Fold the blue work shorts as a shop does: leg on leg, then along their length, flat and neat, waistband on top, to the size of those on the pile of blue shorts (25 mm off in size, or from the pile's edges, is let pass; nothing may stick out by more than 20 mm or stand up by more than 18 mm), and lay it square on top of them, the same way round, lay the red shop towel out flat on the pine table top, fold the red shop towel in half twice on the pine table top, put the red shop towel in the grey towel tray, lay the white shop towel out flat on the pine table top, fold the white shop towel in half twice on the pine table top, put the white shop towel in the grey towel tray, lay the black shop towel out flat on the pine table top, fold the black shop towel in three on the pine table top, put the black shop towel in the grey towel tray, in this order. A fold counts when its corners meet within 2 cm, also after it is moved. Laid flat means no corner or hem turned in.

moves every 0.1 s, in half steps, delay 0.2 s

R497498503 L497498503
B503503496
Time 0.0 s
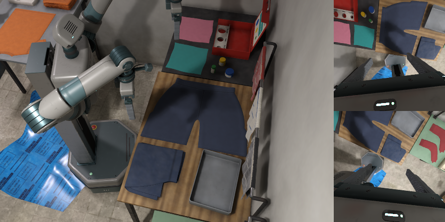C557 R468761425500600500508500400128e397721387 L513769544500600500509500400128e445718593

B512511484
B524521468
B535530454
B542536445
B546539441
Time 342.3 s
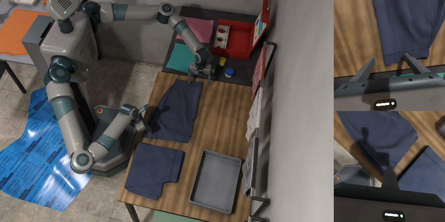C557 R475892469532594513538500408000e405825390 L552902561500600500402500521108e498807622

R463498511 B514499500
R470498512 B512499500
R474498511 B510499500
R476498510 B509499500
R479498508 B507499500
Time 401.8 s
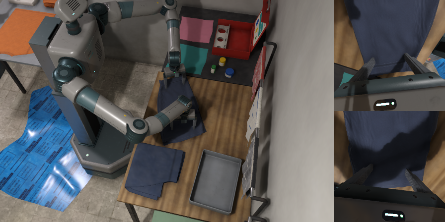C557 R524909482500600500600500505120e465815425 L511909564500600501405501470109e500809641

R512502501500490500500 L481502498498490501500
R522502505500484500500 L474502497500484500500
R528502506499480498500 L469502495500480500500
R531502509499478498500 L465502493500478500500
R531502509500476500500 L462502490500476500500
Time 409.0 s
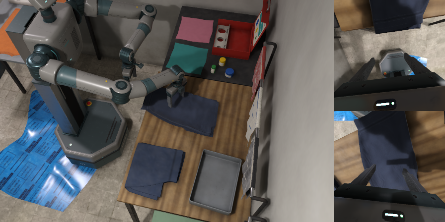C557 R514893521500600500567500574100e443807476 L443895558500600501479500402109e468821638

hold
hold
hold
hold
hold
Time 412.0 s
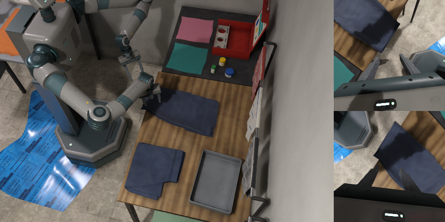C557 R477886513511598515597486521076e420806434 L452890565529591471410516458075e464813661

R453506514504516478500 L504506498510524475500
R453508514504518478500 L503506496512524474500
R453510514504518478496 L504506494512524474496
R455510513504518476500 L503508496512524474500e511502472
R457510512504516476500 L504508496510524475500
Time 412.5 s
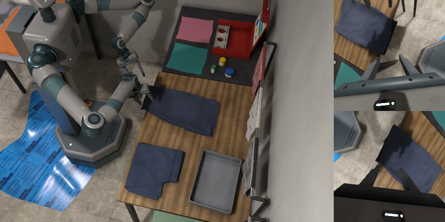C557 R467888516529595515595470508067e414812429 L453891564540587471409534476067e465815655

R460510513504516476500 L503508496510524475500
R462510514504516476496 L503508496510524475496
R466512512504516478500 L503510496513524476500
R470512511504516476500 L503510496513524476500
R474510511504518476500e487556513 L503510496512524474500
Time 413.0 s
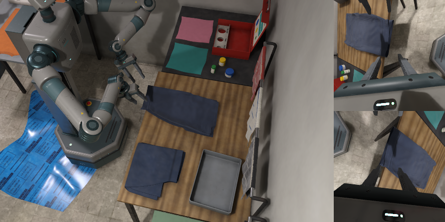C557 R459890519547588512588454496063e409822428 L454893563550581469414552495063e467816650

R476510510504518476497 L503510496510524475496
R480512510503514474500 L504510498507520474500
R485516510499510471500 L504512496504516473500e492536493
R487518509496506469500 L504516496499510471500e477566503
R487522509495504467500 L506518495496504470500e466586512
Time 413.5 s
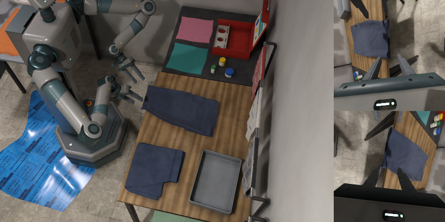C557 R454893521562578508578439485060e405835431 L456895562559573466426566513059e467820646

R487524511494502465500 L507520496494500470500e458596519
R487528511493500463497 L507522496493500468497e452596520
R489530510491500464500 L507524496493500468500e448592521
R491530509491500464500 L507524496493500468500e446586522
R494532510491500464500 L506526495493500468500e444582521
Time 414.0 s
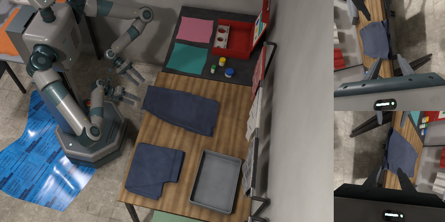C557 R452898522579561504561422486057e400849436 L457900561572558463442580513056e458839649

R494532510493500463500 L505526497494500470500e443576520
R496528509494500470500 L504522498494500474500e451562518
R496520506496498478500 L502516499495500480500e462544514
R497510504497498486500 Le478524509
L500504500499500494500
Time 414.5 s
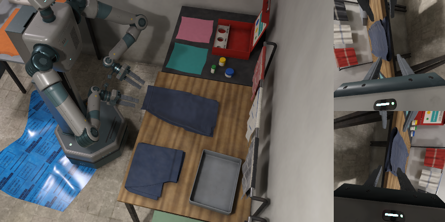C557 R451905524591540501540409491057e394859442 L459905560583540461460591509056e448853653

R498500501
hold
hold
hold
hold
R504500498 L504500500
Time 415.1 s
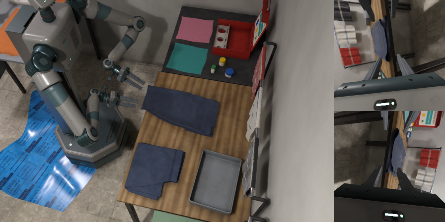C557 R451906524593536501536407492057e394860442 L459906560584537461463593508056e446855653

R512502496 L512500501
R522502491 L523502502499500498500
R529504490499500498500 L530504501
R534504488 L536504500498500496500
R535506489498500496500e515488499 L537504497
R536504491e516488501 L538504495500500496500
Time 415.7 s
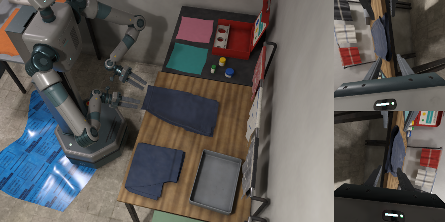C557 R456907523593536501536407492057e395858441 L464907560584536460464593508056e447853654

R534504492500500496500e514490502 L535504494
R529502495 L529504495
R521502494 L522504496499500498500
R513500498
hold
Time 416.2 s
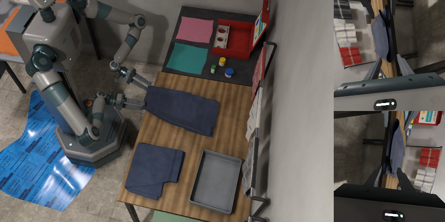C557 R463908521594534501534406493057e397856441 L471908559585534460466594508056e449851654

L500498500
hold
hold
R497500499499500498490 L498498501500500500490
hold
hold
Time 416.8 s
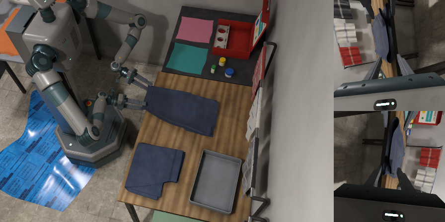C557 R464908521594533501533406493047e397856441 L472908558585534460466594507046e449851654

R498498501
hold
R498498501500500500491 L498500501500500500491
hold
hold
hold
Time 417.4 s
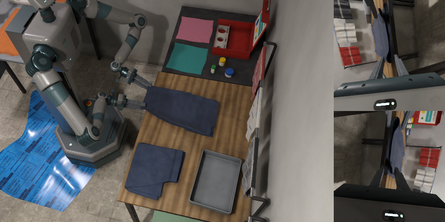C557 R463908521594533501533406493038e397856441 L472908559585534460466594507037e449851654

R500500500500500500490 L497498499500500500490
Le506494495
hold
R498498501 L500498500
hold
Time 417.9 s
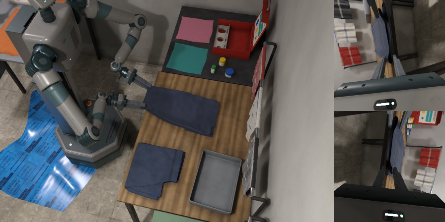C557 R464909521594533501533406493028e397856441 L471909558585534460466594507027e449851654

hold
R498498501500500500490 L498498501499500498490
hold
L498500501
hold
hold
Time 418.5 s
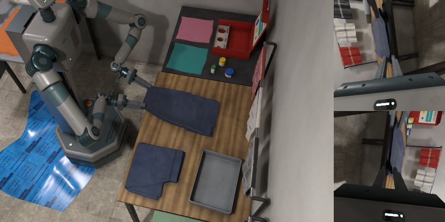C557 R463909521594533501533406493028e397856441 L472909559585533460467594507017e449851654

hold
R498500501500500500491 L497498499500500500491
hold
hold
L498500501500500500503
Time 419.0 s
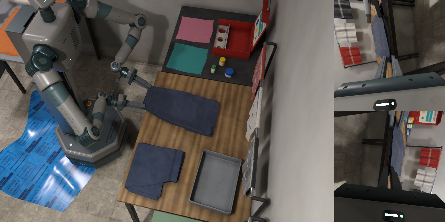C557 R464909521594533501533406493008e397856441 L472909558585533460467594507007e449851654

R497498499500500500495 L498500501500500500495
L498500501500500500495
R497500499
hold
hold
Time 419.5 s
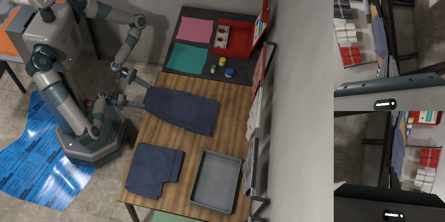C557 R463909521594533501533406493005e397856441 L472909558585533460467594507005e449851654

L498498501500500500490
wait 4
R496490502501500506500 L496490500503500505500
R492478502503500514500 L492478502504500513500
R490462503504500522500 L490462503506500521500
R487450502506500526500e525454479 L488450504506500526500
R490444503506500530500 L490444503506500530500
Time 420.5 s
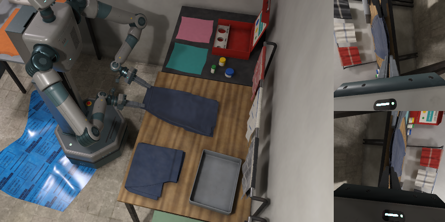C557 R463907521593537501537408492005e398854440 L471907559584538461463592508004e451848655

R490442503506500535500 L489442501506500535500e537428511
R492440502507500537500 L491438500506500535500e540420509
R492436502507500537500 L494436501507500537500
R494434501509500536500 L494434501509500536500
R496432502507500537500 L496432500507500537500
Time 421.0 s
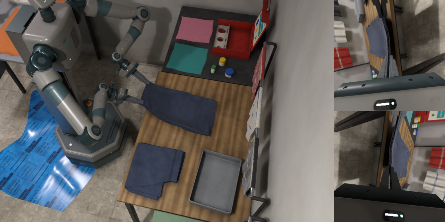C557 R461896521582557503557419488005e405842435 L470896559573557463443581512004e458834657

R498432501507500537500 L496432500507500537500
R498434501507500537500 L498434501507500537500
R500434500507500537500 L500434500507500537500
R500434500508500538500e529408486 L502432499509500536500e522396504
R502432499508500538500e525408488 L502432499510500538500
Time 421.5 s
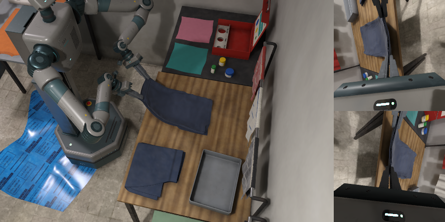C557 R461883521565576507576437484005e412825432 L469883559556576466424563516004e464816659

R502430499509500536500e520412490 L502430499507500537500
R502428499508500534500 L502428499507500537500
R502424499507500532500 L502424499505500533500
R503422501507500532500 L502420499507500532500
R503422501507500532500 L502422499506500530500
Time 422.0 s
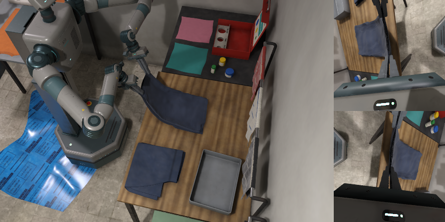C557 R463869521544589512589459481005e416808430 L471869559534589471411541519004e466797660

R501434502506500526500 L502434499506500526500
R500448500504500521500 L500450500504500521500
R498470501502500513500 L497468499502500513500
hold
hold
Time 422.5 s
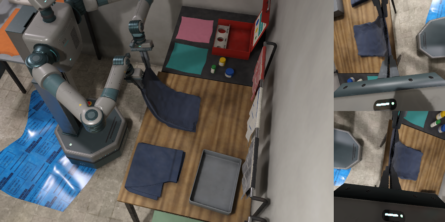C557 R463855521526595515595477480005e418798431 L472855558517595475405522521004e466787660

hold
hold
L498498501
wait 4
R494488501501500502500 L496488500501500502500
R491476500502500504500 L492476502502500504500
R487460502503500505500 L487462502501500506500
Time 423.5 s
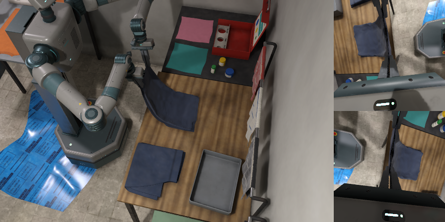C557 R463854521524596516596479480005e418797431 L472854559515596475404521521004e466786660

R486450503501500506500 L484452504501500506500
R484444504502500508500 L482446504502500508500
R482444504502500508500 L484444504502500508500e497464499
R485452505502500508500 L486452503502500508500
R488464504501500506500 L487464502
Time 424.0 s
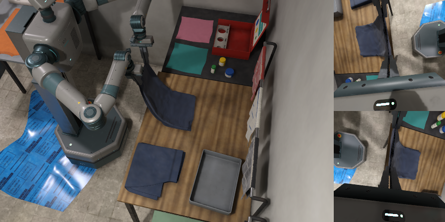C557 R461846521521596517596483479005e419792431 L469846559512596476404517521004e466781660

R492478502 L492478502
hold
hold
hold
hold
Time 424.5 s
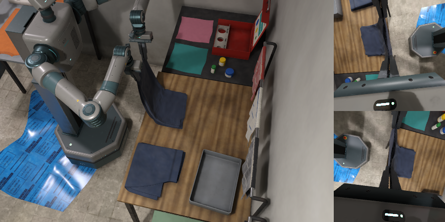C557 R460841522518597517597486479005e419789432 L468841559509597476403514521004e466777660

hold
hold
hold
hold
R508498498502500504500 L508498498502500504500
R520498495502500508500 L520498495502500508500
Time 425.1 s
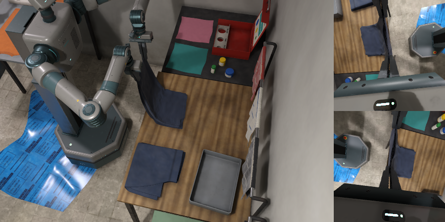C557 R460841522518597517597486479005e419789432 L468841559509597476403514521004e466777660

R538500492502500513500 L536500491502500513500
R550502488503500514500 L548504489503500514500
R557506489504500516500e517504521 L555506488504498516500e509512482
R557508489504500516500 L556508488504498516500
R556508488503498514500 L556508488504498516500
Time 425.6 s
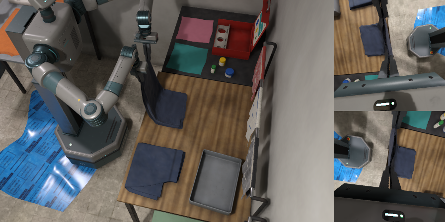C557 R469842520508598519598496479005e421790434 L477842557500598478402504521004e467779657

R556510488503498514500 L555510488503498514500
R556514488502498513500 L555514488502500513500
R556520488502500513500 L555518488503498510500
R555524488503500510500 L553526489503498510500
R553530489502500508500 L551530490503498510500
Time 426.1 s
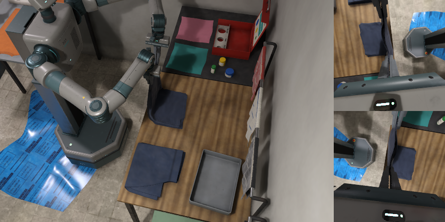C557 R480844518499598521598506480005e426792440 L488844555490598480402494520004e469782650

R551534490502500508500 L549534491502498508500
R548536489501498506500 L548536489501500506500
R548538489501498506500 L547538492501498506500e510524457
R545538491501498506500 L545538491501500506500e509522455
R537534493501500506500 L537534493501498506500
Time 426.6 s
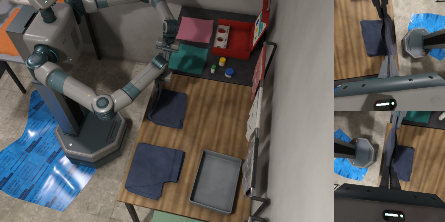C557 R491851515492597523597512481005e430796446 L498851553484597482403488519004e471787642

R526526494 L526526494
R516514496 L514514497
R505504497500500500500
hold
hold
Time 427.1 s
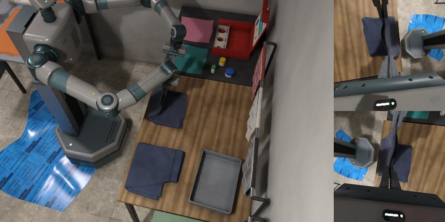C557 R497857514489597523597515481005e433798451 L504857552481597482403485518004e472790638

L498498501501500502500
L498498501
hold
hold
hold
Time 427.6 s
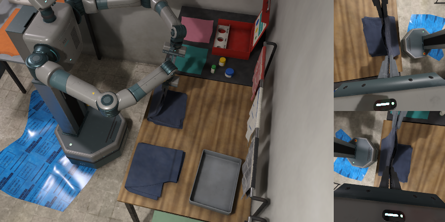C557 R497857514489597523597515482005e433798451 L504857552481597482403484518004e472790637

hold
R496498502 L496498500
R494498501 L494498501 B501500500
R492498502 L492498502 B503500500
R489498501 L488498504 B504500500
R487498502 L486498503 B505500500
R484498504 L484498504 B506500500
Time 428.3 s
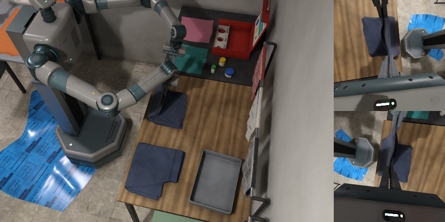C557 R497857514490597523597515482005e434798450 L504857552481597482403484518004e473790637

R480496505 L481496503 B508500500
R478498504 L479496504 B508500500
R476498505 L476498505 B509500500
R473498504501500502500e496496493 L474498506 B510500500
R470496506e496498493 L470498506 B511500500
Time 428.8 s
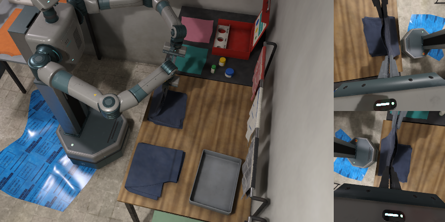C557 R497857514490597523597515482005e436799447 L505857552481597482403484518004e477790639

R470498506 L470498506 B512500500
R468498507 L468498507 B513500500
R466498508 L466498508 B514500500
R463498507 L464498509 B514500500
R462498508 L462498508 B514501500
